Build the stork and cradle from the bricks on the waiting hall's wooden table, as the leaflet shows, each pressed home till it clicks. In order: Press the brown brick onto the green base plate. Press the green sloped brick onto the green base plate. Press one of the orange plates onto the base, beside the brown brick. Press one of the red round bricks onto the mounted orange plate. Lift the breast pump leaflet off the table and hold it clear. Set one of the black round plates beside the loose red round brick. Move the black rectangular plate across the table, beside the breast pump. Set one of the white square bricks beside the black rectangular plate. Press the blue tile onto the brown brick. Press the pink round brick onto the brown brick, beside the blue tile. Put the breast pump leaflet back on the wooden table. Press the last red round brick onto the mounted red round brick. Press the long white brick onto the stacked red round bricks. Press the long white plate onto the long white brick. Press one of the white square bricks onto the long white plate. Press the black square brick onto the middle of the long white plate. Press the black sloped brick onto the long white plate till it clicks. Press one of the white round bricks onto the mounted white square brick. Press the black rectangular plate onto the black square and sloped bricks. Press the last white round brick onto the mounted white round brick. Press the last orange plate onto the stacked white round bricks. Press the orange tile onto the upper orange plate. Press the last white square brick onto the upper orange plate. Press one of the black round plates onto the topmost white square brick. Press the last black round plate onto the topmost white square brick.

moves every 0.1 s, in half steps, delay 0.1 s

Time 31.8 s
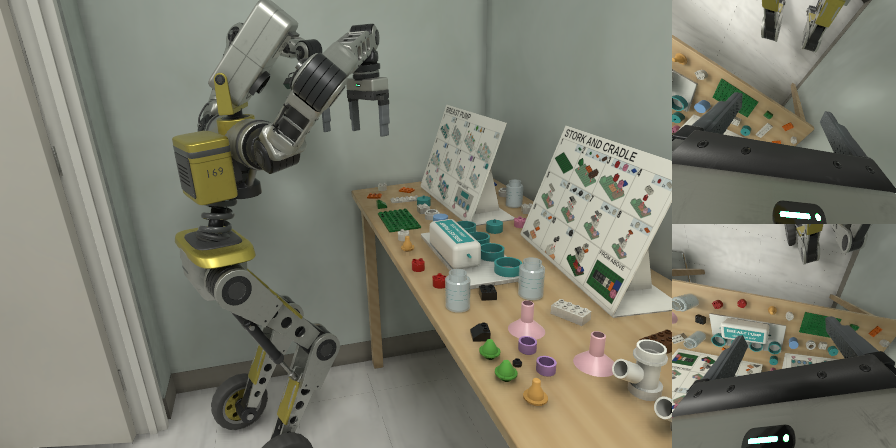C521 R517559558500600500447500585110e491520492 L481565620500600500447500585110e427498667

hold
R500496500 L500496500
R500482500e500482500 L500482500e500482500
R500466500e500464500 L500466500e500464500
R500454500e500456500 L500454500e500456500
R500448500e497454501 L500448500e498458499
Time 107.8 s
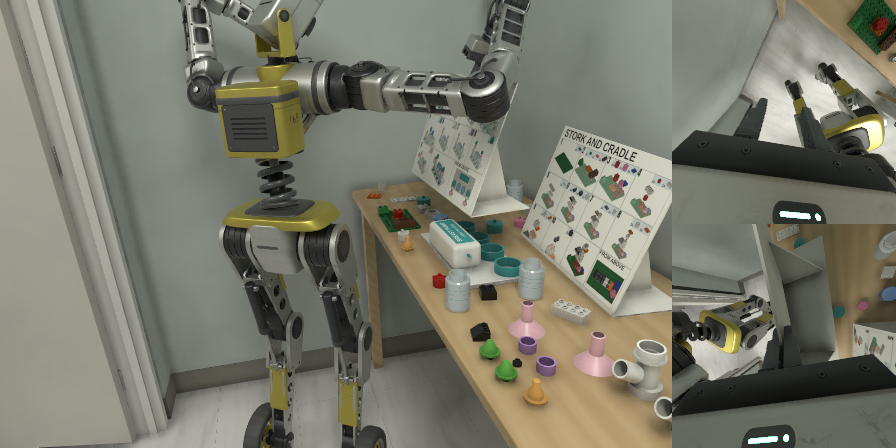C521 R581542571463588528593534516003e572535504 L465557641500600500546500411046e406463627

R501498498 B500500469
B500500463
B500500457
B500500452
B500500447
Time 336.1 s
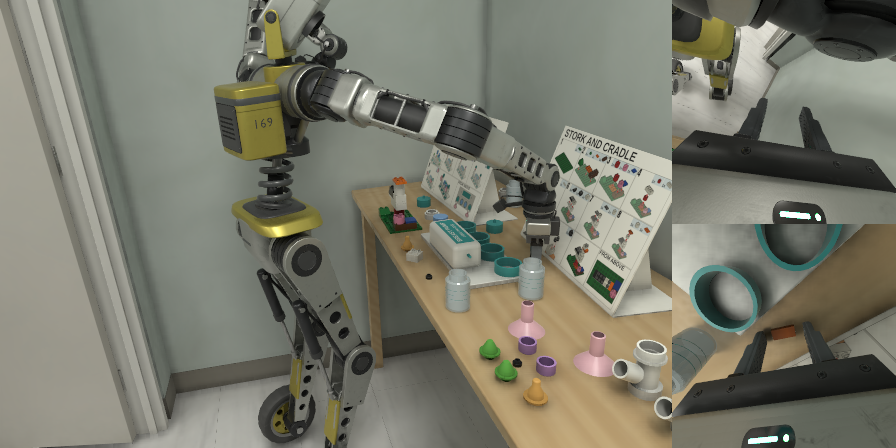C521 R604636511499600500532500595052e554546474 L465551626438578508461461583046e450468657

hold
hold
R500500500500500500460
R500500500500500500460
R500500500500500500460
R500500500500500500490
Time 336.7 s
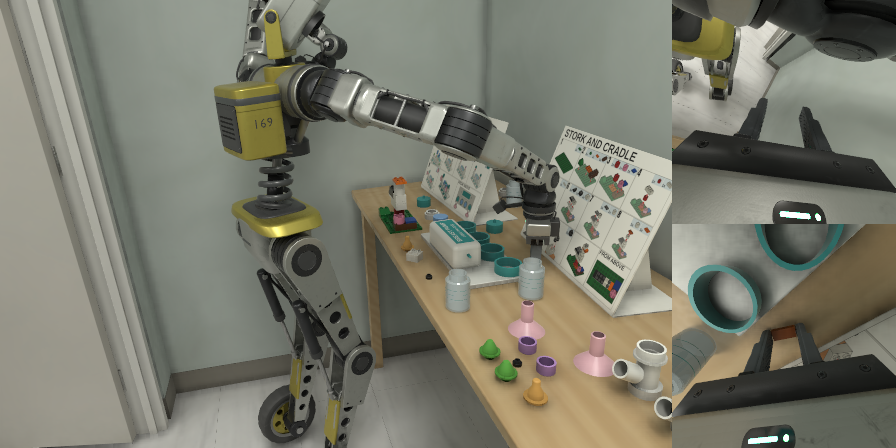C521 R604637511500600500532500595031e554546474 L465551626438578508461461583046e450468657

R500500500500500500490
R500500500500500500490
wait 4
R497466503
R492434510500502500500
R474422533500512500500
R452426559500524500500
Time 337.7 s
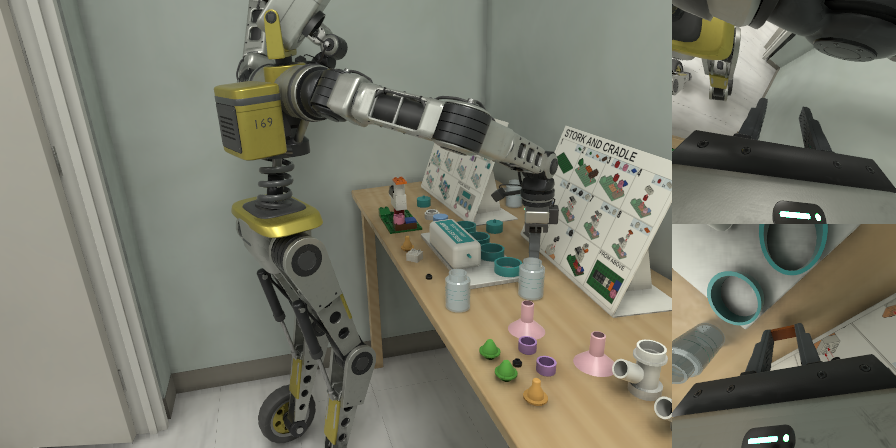C521 R603628513500600500534500594031e553543471 L465551626438578508461461583046e450468657

R438440580500532500500
R429456590499536502500
R422466596499536502500
R422468598500538500500
R422468598502538501500e530512540
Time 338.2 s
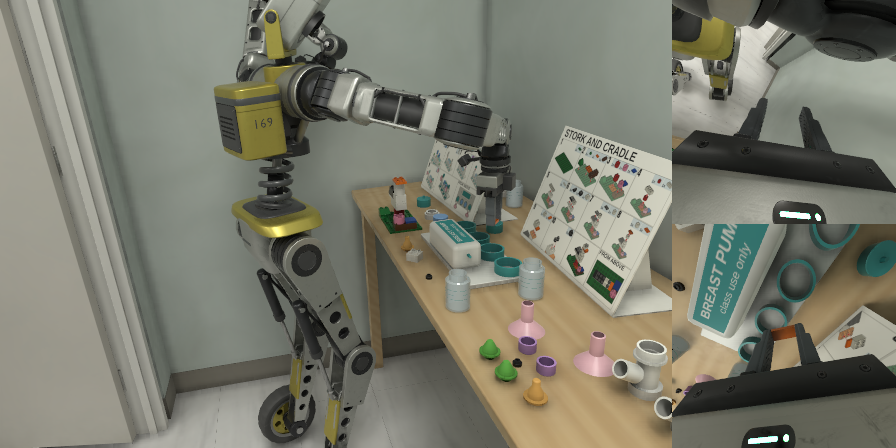C521 R584614536500600499561500579031e554541472 L465551626438578508461461583046e450468657

R422468596502538501500
R422468596502538501500
R424468596500538500500
R424468596499538502500
R422468596501538503500
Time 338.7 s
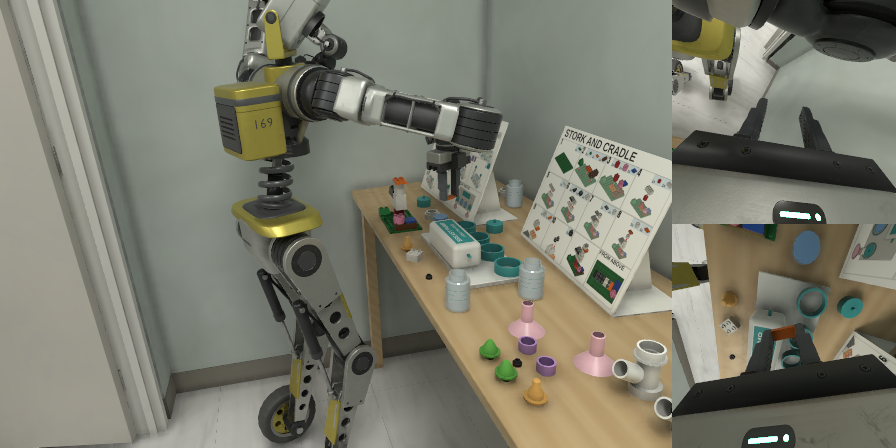C521 R563605562501600500585500553031e563547487 L465551626438578508461461583046e450468657

R423468594502538501500
R426470591500536500500
R436476579500530500500
R447484566500526500500e505500589
R459494551502522501500e498504567
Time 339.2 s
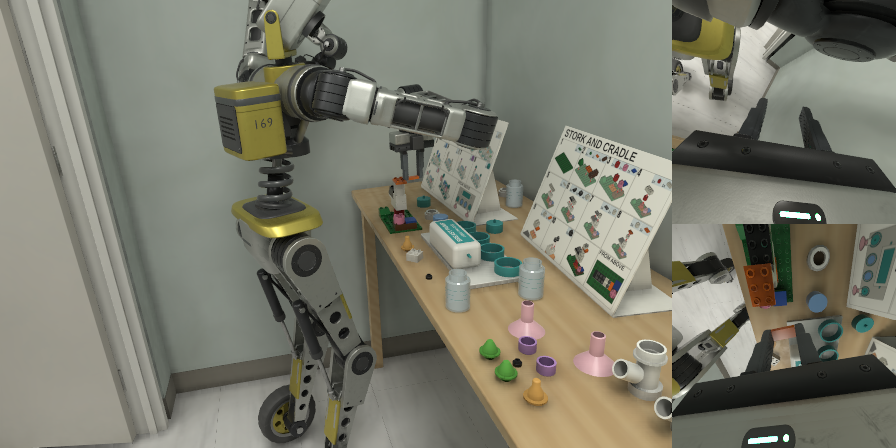C521 R544597585500600500597500524031e570552516 L465551626438578508461461583046e450468657

R469502540502516501500e493512551
R481512525500512500500e494514530
R490520511500508500500e496510511
R497514503
R500506500
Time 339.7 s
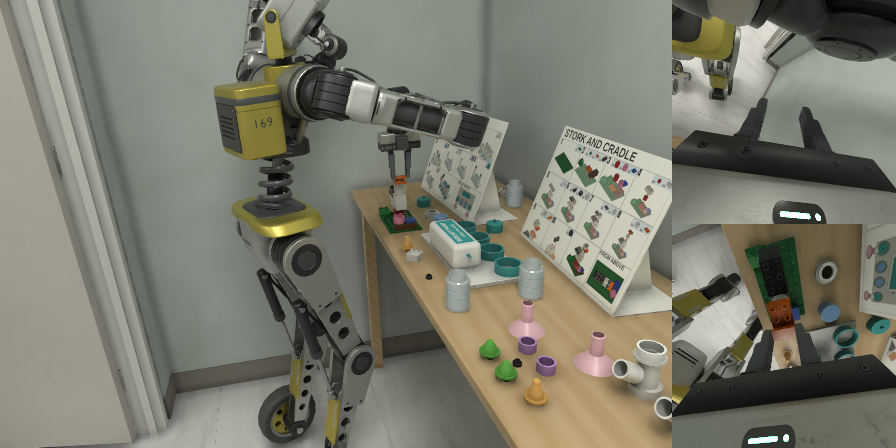C521 R538599593500600500599500512031e569554528 L465552626438578508461461583046e450468657

hold
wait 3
R500500500500502500500
hold
hold
hold
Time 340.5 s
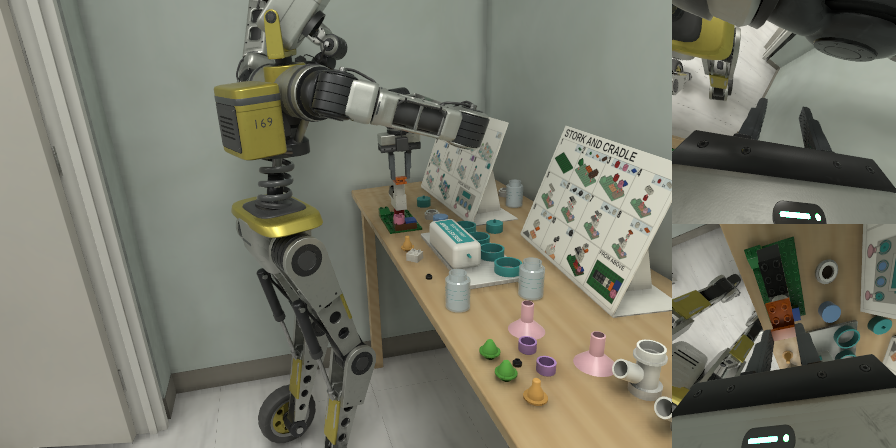C521 R538600593500600500599500511031e569555528 L465551626438578508461461583046e450468657

R502502501
hold
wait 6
R500504500
R500508500
R500508500
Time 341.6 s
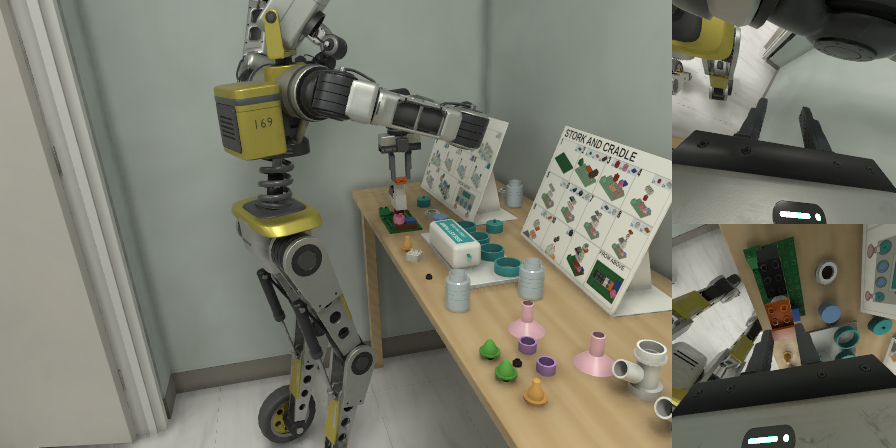C521 R538601593500600500599500511031e568555528 L465551626438578508461461583046e450468657

R500508500
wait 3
R500506500
R500508500
R500508500
R500510500
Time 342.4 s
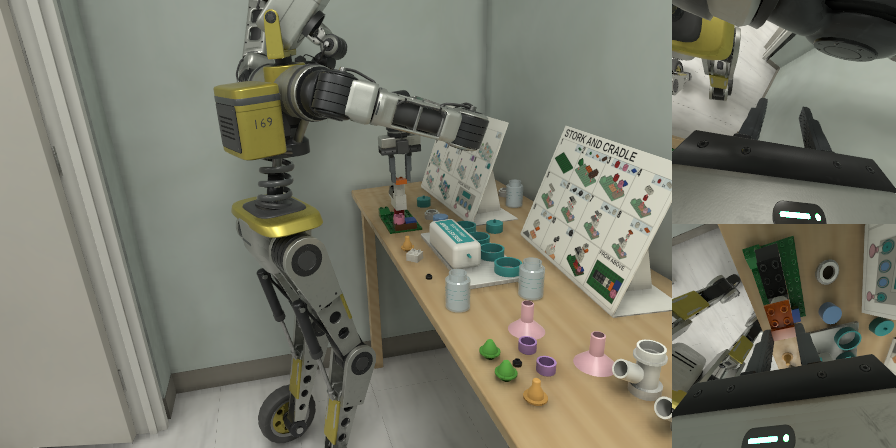C521 R538602593500600501599500512031e568555528 L464551626438578508461461583046e450468657

hold
hold
R500506500
R500502500
hold
hold
R500502500500500500515
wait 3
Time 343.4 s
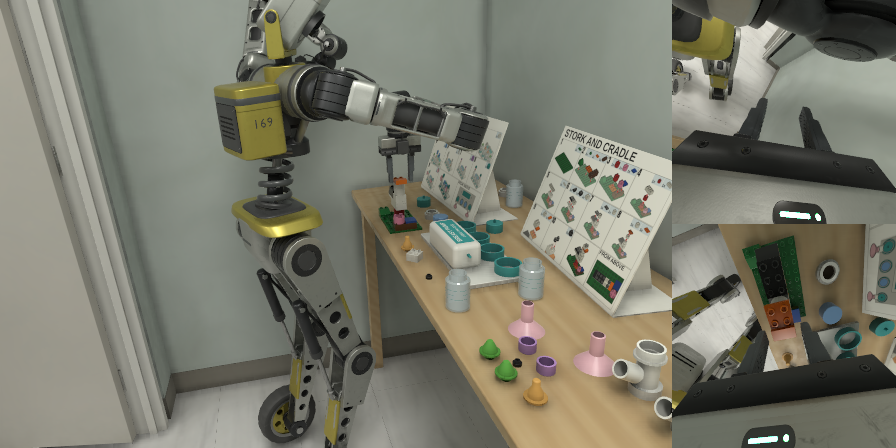C521 R538602593500600500599500511046e568556528 L465551626438578508461461583046e450468657

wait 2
R500478500500488500506
R500456500500474500500
R500452500500464500500
R498460499500460500500e511462506
R498476499500472500500
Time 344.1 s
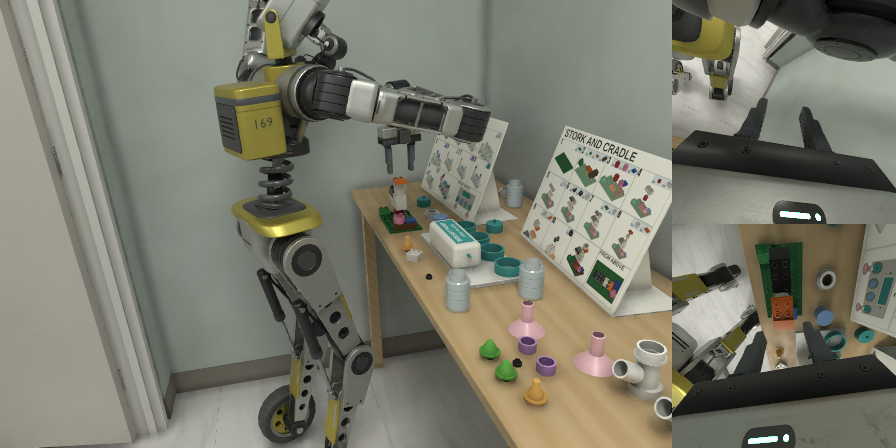C521 R538594593500600501595500532052e569551529 L465551626438578508461461583046e450468657

hold
hold
hold
B500500495
B500500482
B500500464
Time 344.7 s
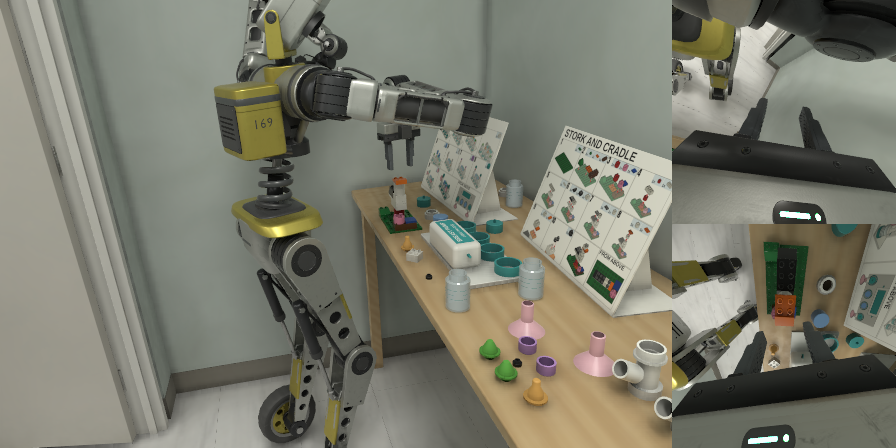C521 R538592593500600501592500539052e570548528 L465551626438578508461461583046e450468657

R503500499 B500500450
B500500444
R501500498 B500500449
L500500500 B500500462
B500500480
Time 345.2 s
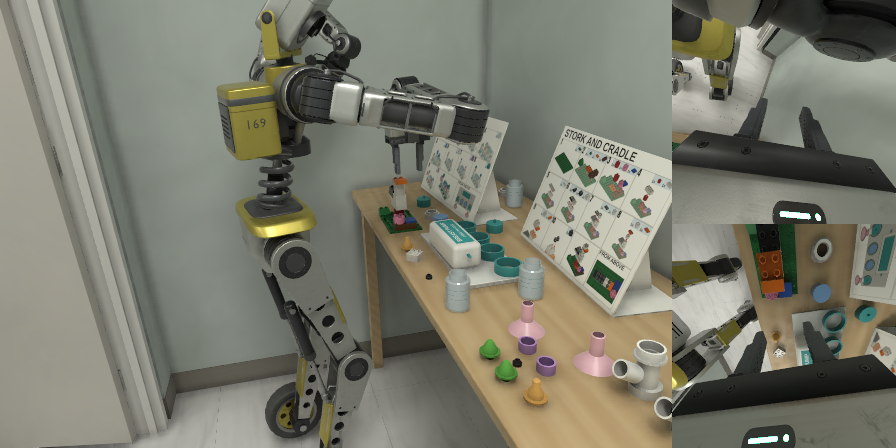C521 R543592578500600501597500522052e563548510 L476551624441578518476461589046e466468657

R499500502
hold
R499500502
hold
hold
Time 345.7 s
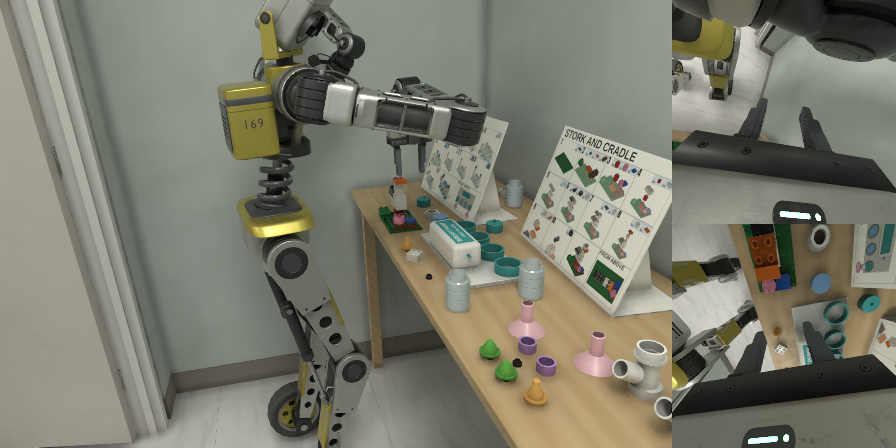C521 R543592576500600501598500519052e561548506 L478551623441578520479461590046e470468656

R491522478500486500500
R480548453500472500500
R472568433500460500500
R467578423500454500500
R471584414500450500500
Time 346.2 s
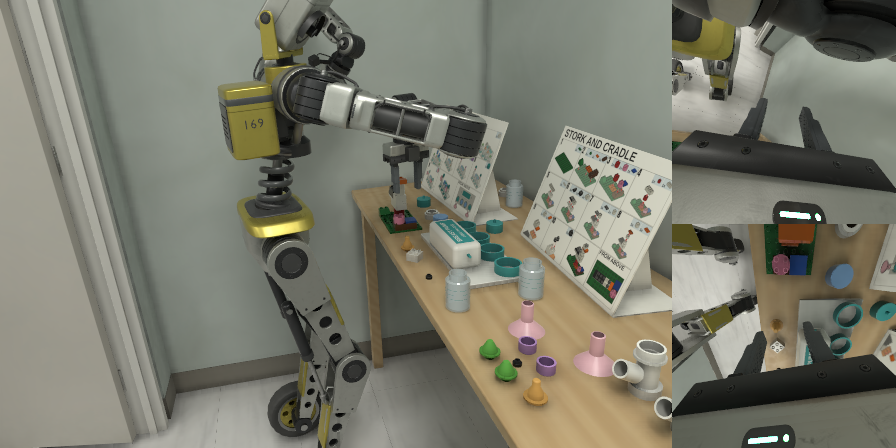C521 R538603565500600501591500541052e559552497 L478551623441578520479461590046e470468656

R477584409500448500500
R490574412500452500500
R505562419500458500500
R515546433500470500500
R518532449498482499500
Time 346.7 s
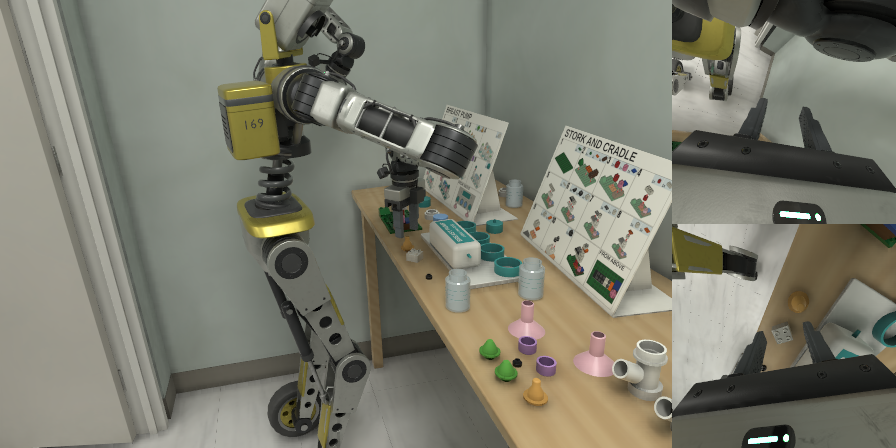C521 R536623542500600501566500575052e547554473 L478551623441578520479461590046e470468657

R512516472
R505504493500498500500
hold
hold
R500500500
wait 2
R506516502500498500500
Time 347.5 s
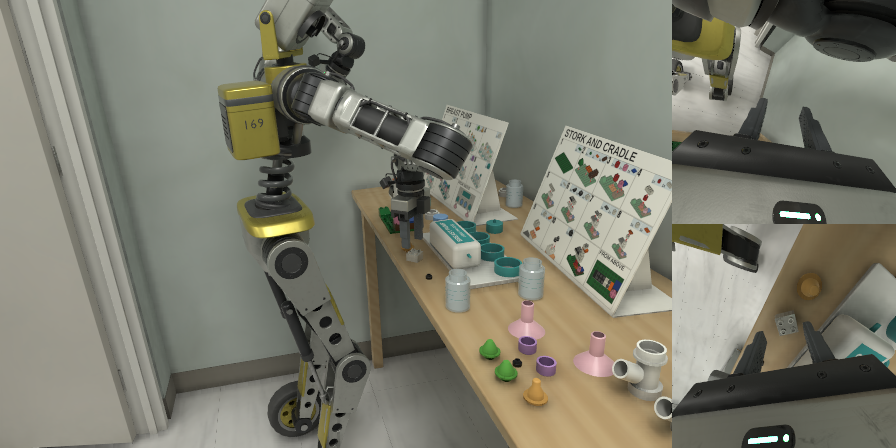C521 R538626537500600500561500579052e543552467 L478551623441578520479461590046e470468656

R510532501497496501500
R506538500
R502536501
R500526500
R500516500
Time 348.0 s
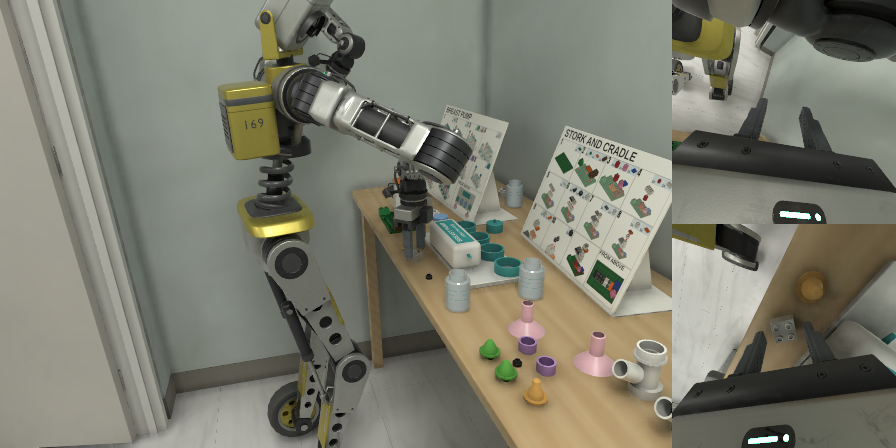C521 R539633537500600499560501580052e544555469 L478551623441578520479461590046e470468656

hold
hold
hold
R500500500
R500500500500500500460
R500500500500500500460
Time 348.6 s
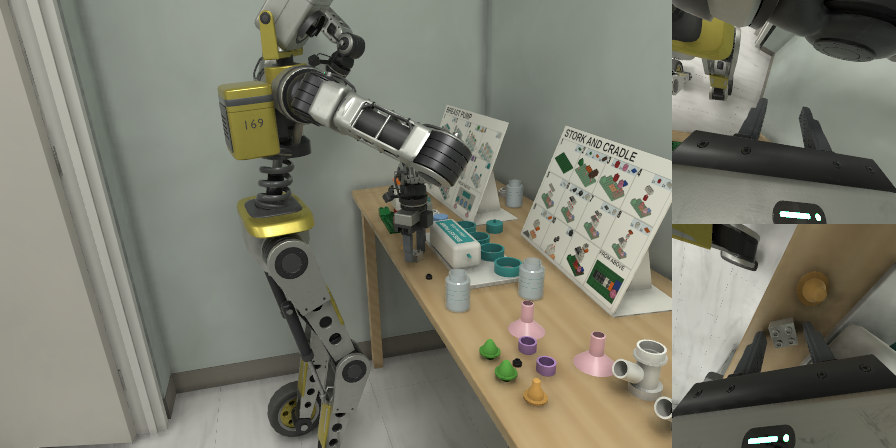C521 R539635537500600499560501580052e544556470 L478551623441578520479461590046e470468656

R500500500500500500460
R500500500500500500490
R500500500500500500490
R500500500500500500490
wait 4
R500466500
R499430502e506468489
R500402506500510500500e510458491
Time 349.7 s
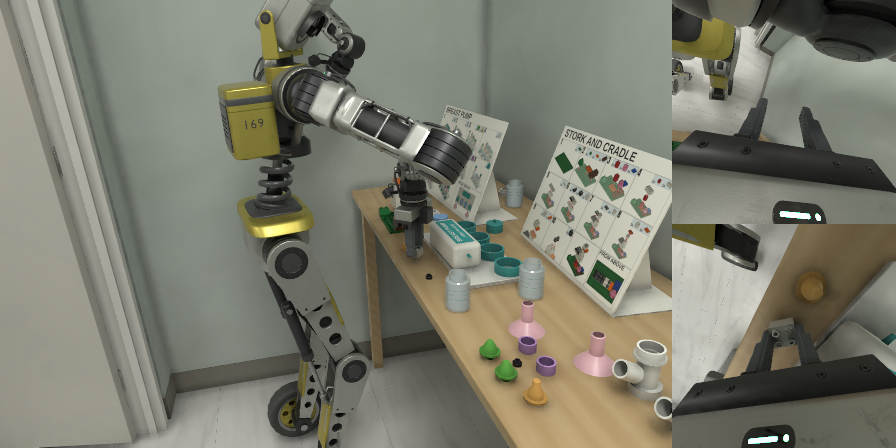C521 R539630537500600500560500580030e544555469 L478551623441578520479461590046e470468656

R500390517500520500500e516460501
R499392544500528500500
R500404574500534500500
R501424600499536502500
R502442615499536502500
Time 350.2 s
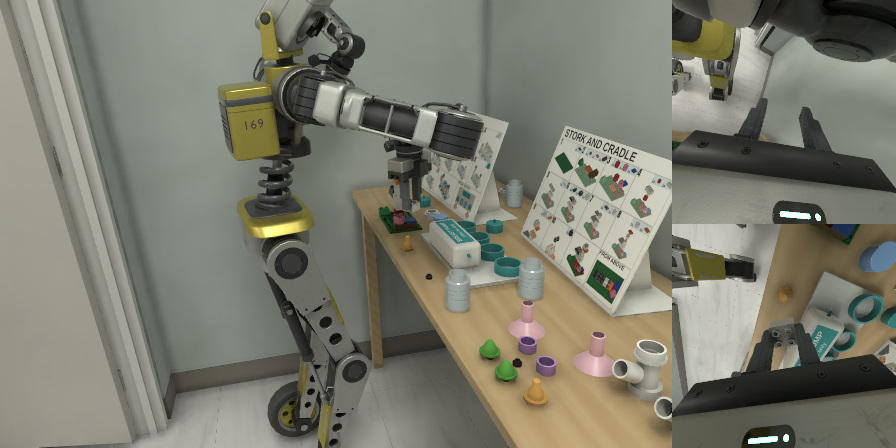C521 R539603549500600500577500564030e551547475 L478551623441578521479461590046e470468656

R502454623500538500500
R502458623501538498500
R500460623503536499500
R499466618502534501500
R498484603502530501500
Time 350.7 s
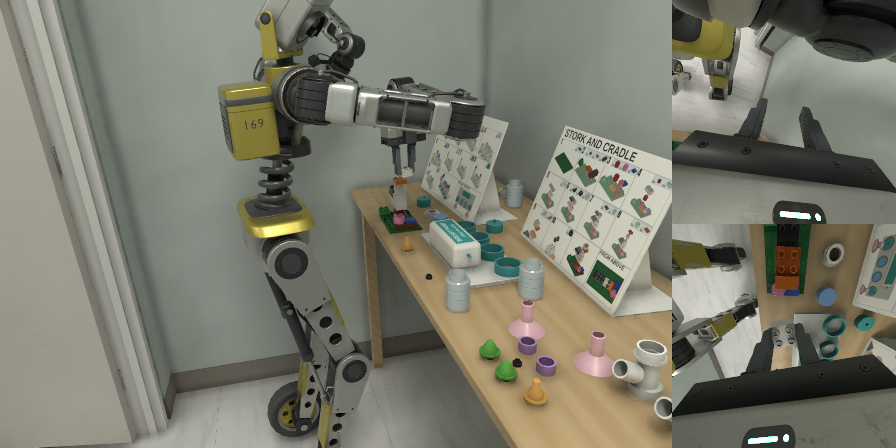C521 R539591582500600500594500534030e562546511 L478551623441578521479461590046e470468656

R494504583501526498500
R494524555501520498500
R495536532503514499500
R495538515503512499500
R495530507500508500500
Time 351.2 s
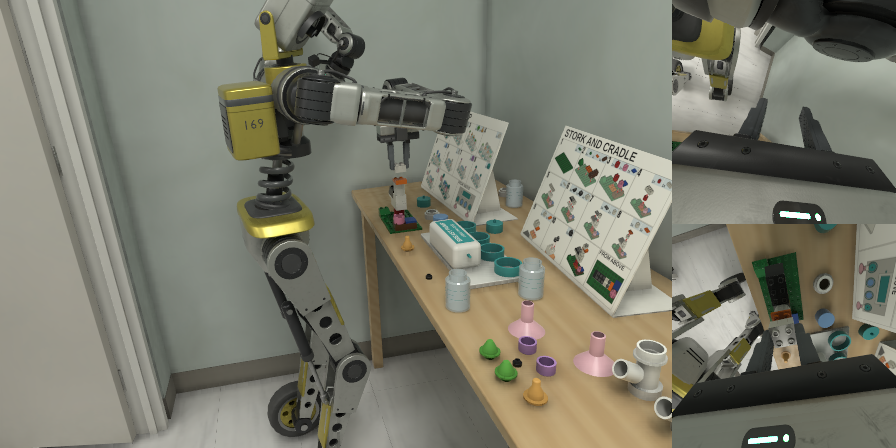C521 R538595599500600500599500515030e560547530 L478551623441578521479461590046e470468656

R497516503500504500500
hold
R501502498
hold
R500500500
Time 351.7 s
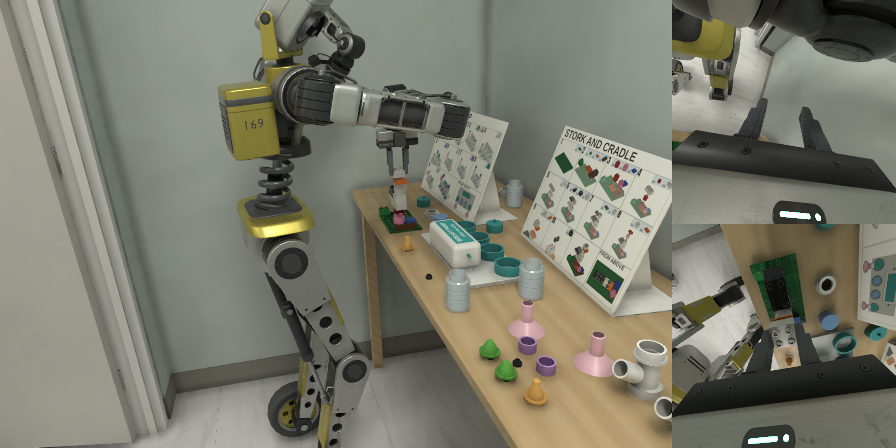C521 R537598599500600500599500512030e559549531 L478551623441578520479461590046e470468656

hold
hold
hold
R501502498
R501504496
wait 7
R500504500
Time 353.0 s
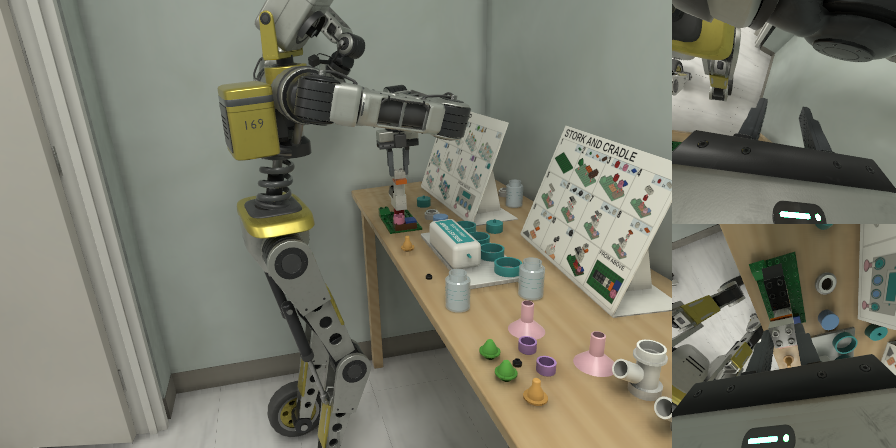C521 R538599599500600500599500512030e559549530 L478551623441578520479461590046e470468656

R500506500
R498508499
R498510499
R499514497
R499518497
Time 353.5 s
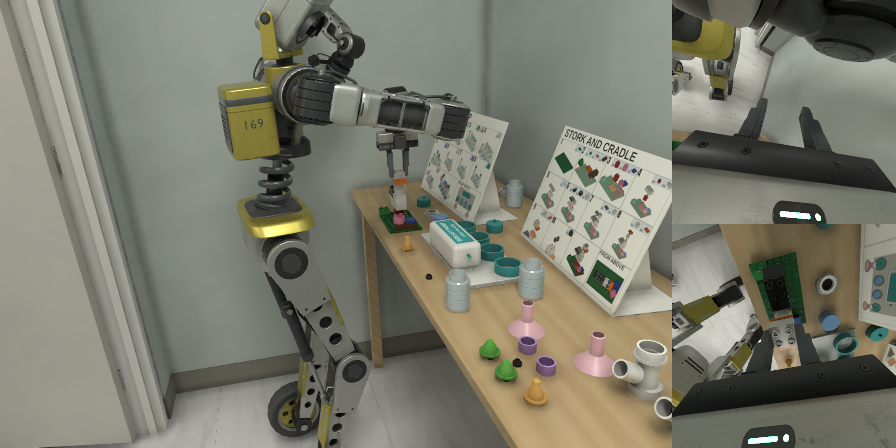C521 R537600599501600500599499512030e559550530 L478551623441578520479461590046e470468656

R499516497
R499516497497500501500
R499518497
R499516497
R501510498
R501502498500500500500
hold
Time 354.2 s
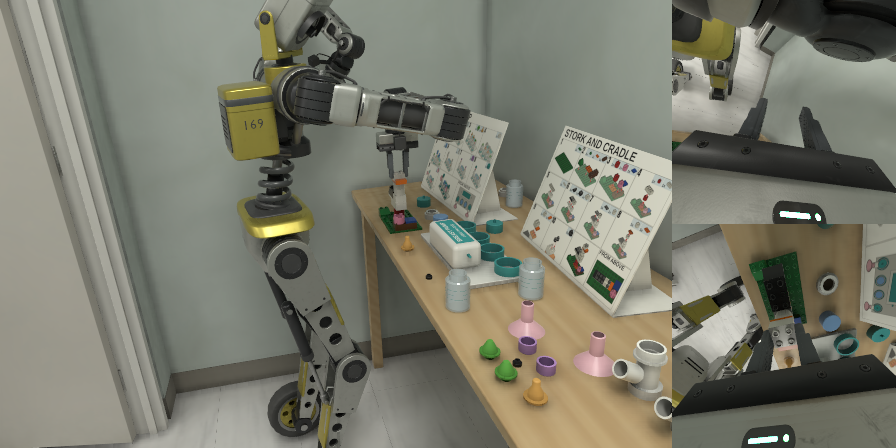C521 R537600599500600500599500512030e559550530 L478552623441578521479461590046e470468656

R500502500
hold
hold
R500502500500500500516
hold
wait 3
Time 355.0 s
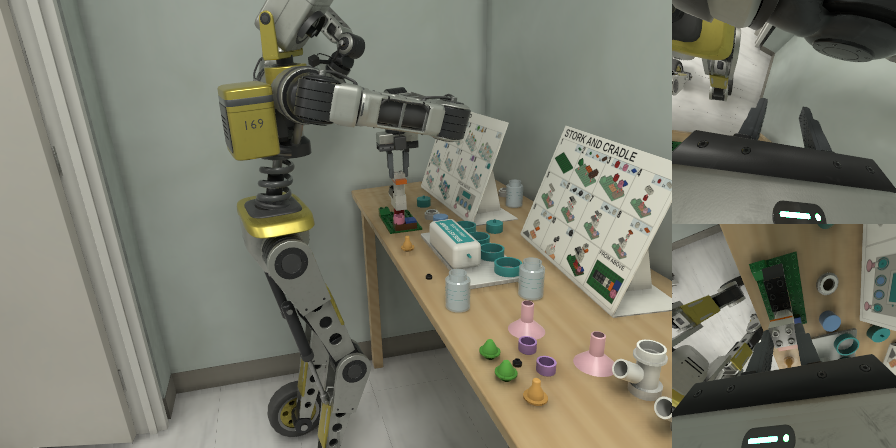C521 R537600599500600500599500512030e559550530 L478551623441578520479461590046e470468656

hold
hold
hold
R502466501
R505430504
R520408505e510442508
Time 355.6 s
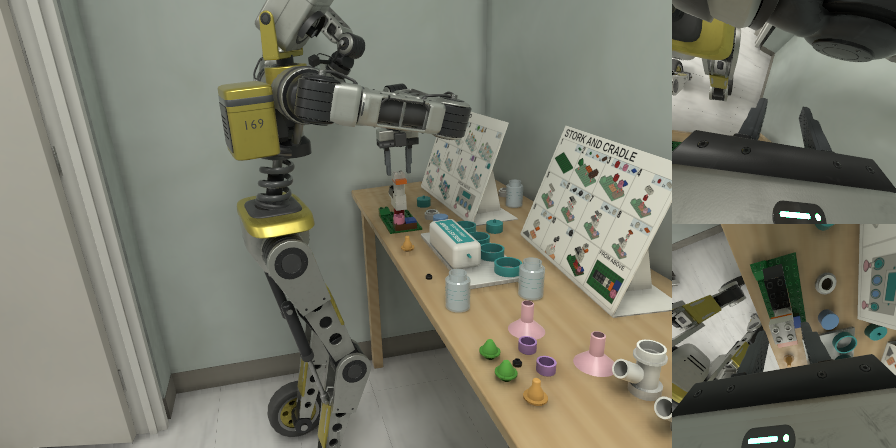C521 R538595599500600501599500512046e559549530 L478551623441578520479461590046e470468656

R533406497e513424492
R544430454e517436451
R551462408
R551484384
R548490379500498500500
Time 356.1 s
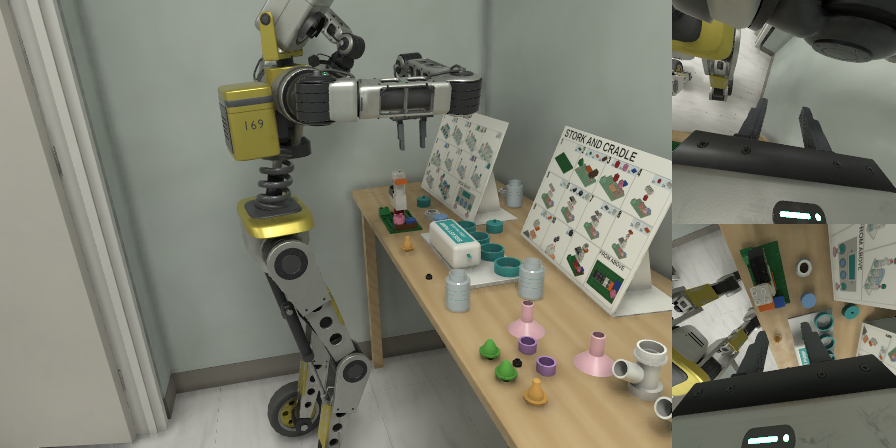C521 R548578586500600501599500512046e563535520 L478551623441578520479461590046e469469657

R546496379
R545498378
R543498377
R541498377
R536500377497498501500
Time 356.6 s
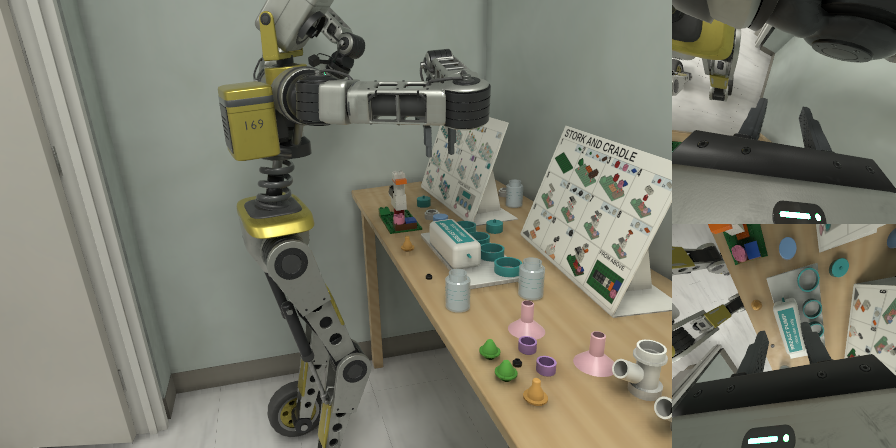C521 R561576553500600501599500513046e558535485 L478551623441578520479461590046e469469657

R533500376
R526506376
R515516378
R485542397
R453568422498498499500
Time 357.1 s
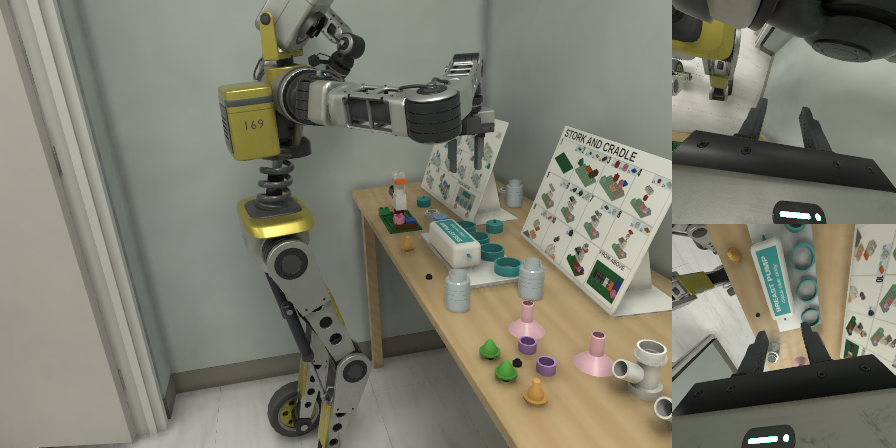C521 R567579520500600501599500514046e538534457 L478551623441578520479461590046e469469657

R429584454
R421592479
R425600491
R436606495
R456604498
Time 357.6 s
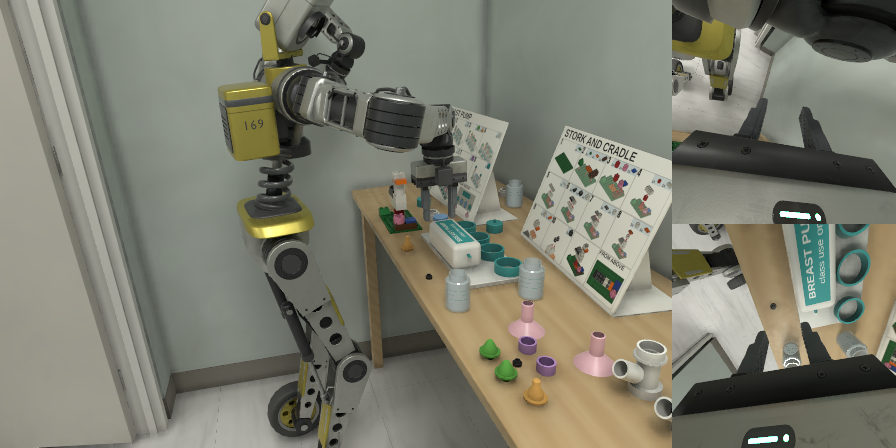C521 R548604511500600500599500515046e521534446 L478551623441578520479461590046e469469657

R475596498502498501500
R490580499
R496562499
R499534502
hold
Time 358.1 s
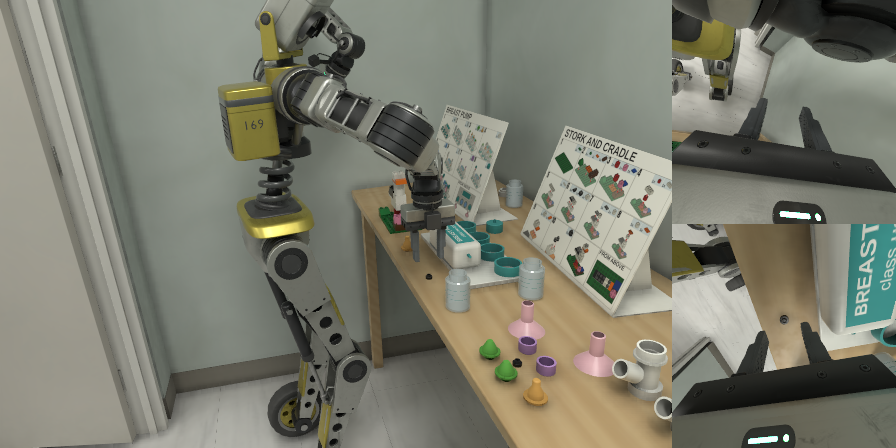C521 R543626510500600500599500515046e523539448 L478551623441578520479461590046e469469657

R500500500
hold
hold
R501512498498500499483
R501526498
R501532498
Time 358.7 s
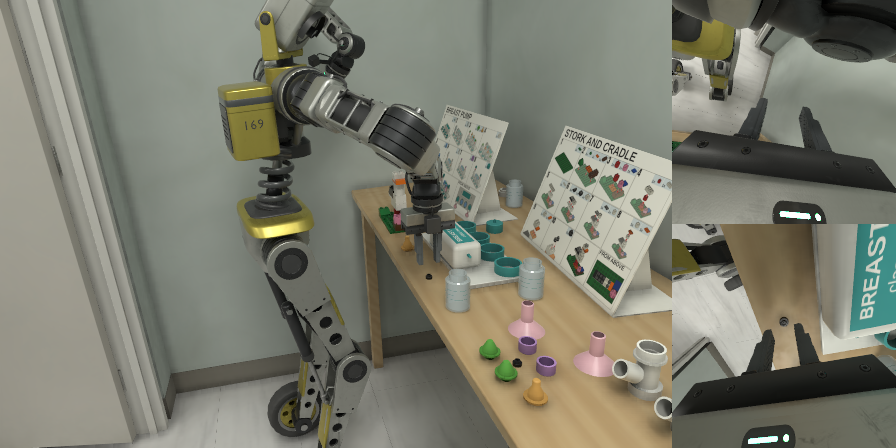C521 R543628510500600500599500516029e524541448 L478551623441578520479461590046e469469656

R501530498
R500524500
R500518500
R500514500
R500508500e507498505
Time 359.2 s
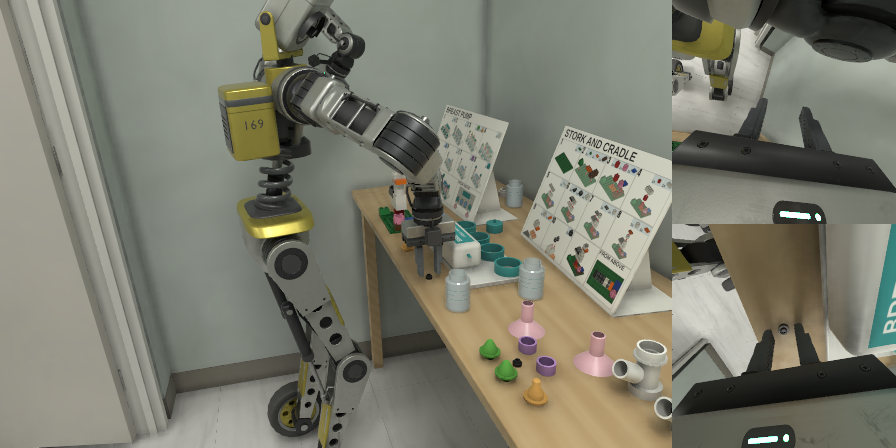C521 R543635510500600500599500515029e526544450 L478551623441578520479461590046e469469656

hold
hold
hold
hold
R500500500500500500471
hold
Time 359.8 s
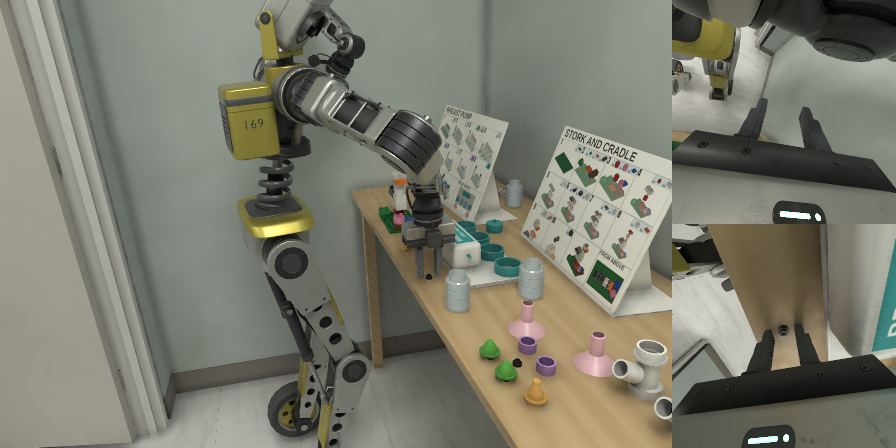C521 R543635510500600500599500516029e527544450 L478551623441578521479461590046e470468656

hold
hold
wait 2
R500468500
R500432506500498500500
R500408525500496500500
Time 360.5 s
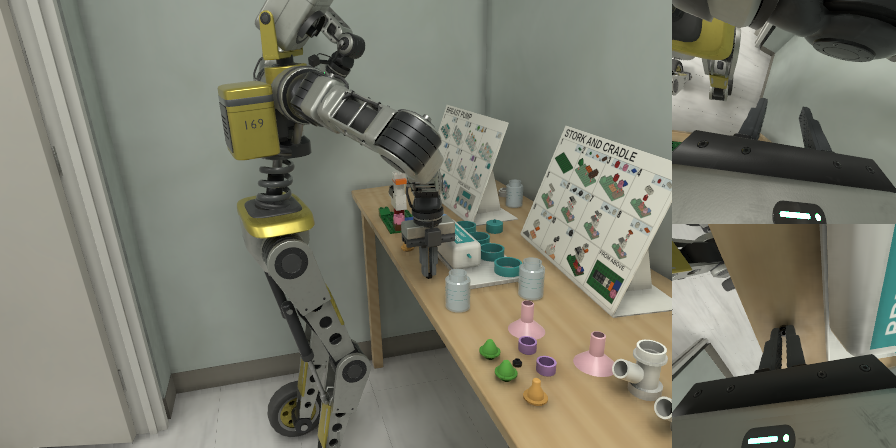C521 R543633510500600500599500515008e526542450 L478551623441578520479461590046e470468656

R498404548500494500500
R498416578500492500500
R500434604499492502500
R499448618499492502500
R500456623500492500500e600532613
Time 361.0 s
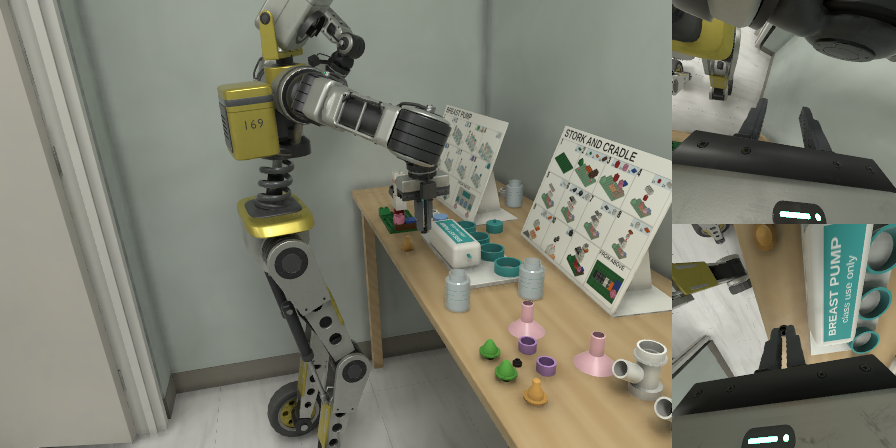C521 R543610526500600500598500521008e534543456 L478551623441578521479461590046e470468656

R499460625500492500500e592520625
R499462625500492500500
R499462625500492500500
R498460622503492499500
R498460620503492499500
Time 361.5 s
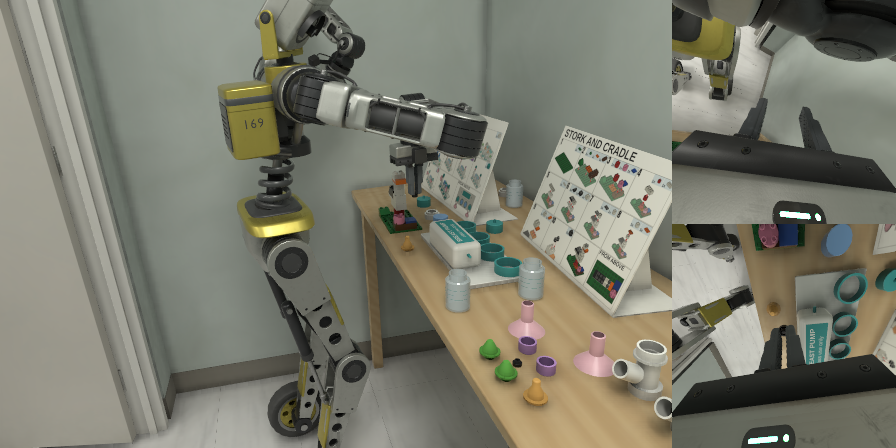C521 R543599560500600499596500528008e557549490 L478551623441578521479461590046e470468656

R498464616500492500500
R496472602500492500500
R496482585502494501500
R492496565503496499500
R491506550503496499500
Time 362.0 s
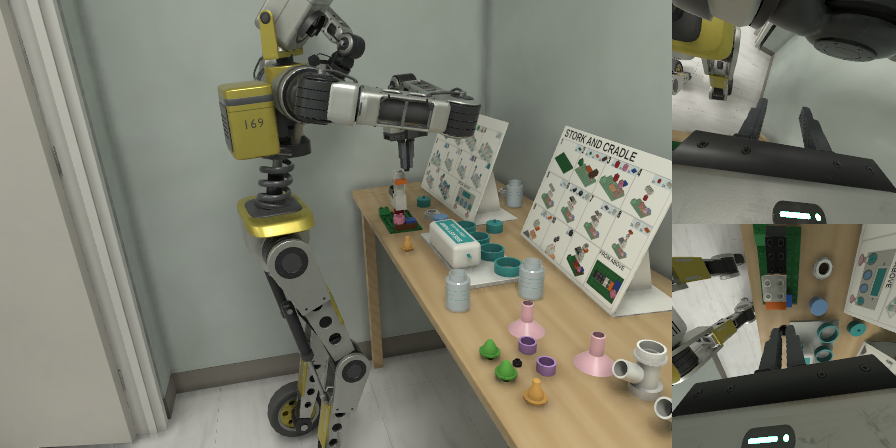C521 R542590589500600499594501535008e561546520 L478551623441578521479461590046e470468656

R490512535
R489516519
R493512508
hold
hold
